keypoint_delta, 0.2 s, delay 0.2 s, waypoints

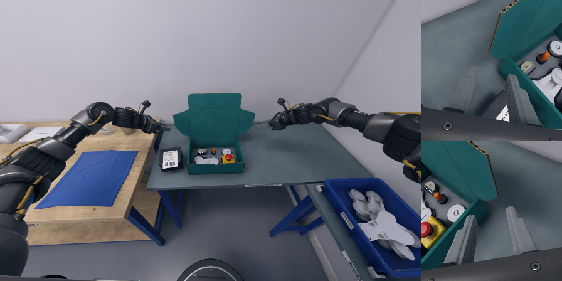R 273 461 607, -60 64 48, 63 1 77, 36. L -237 460 585, 55 64 53, 69 0 -72, 35. Base. Camera 1523, 0 69 72, 100 0 0

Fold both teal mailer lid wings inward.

R495500530500501501500501500 L507500531498501501498500500 B499500500
